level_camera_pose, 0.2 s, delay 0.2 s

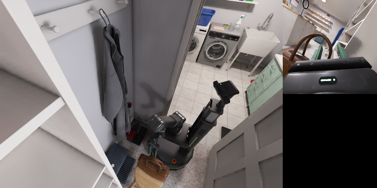R 130 1103 339, -19 -25 -95, -76 -58 30, 50. Camera 1865, 3 73 68, 100 -4 0
R532776335481475405424442530050

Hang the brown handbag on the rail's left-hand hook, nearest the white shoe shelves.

R528775327475475407426443535050
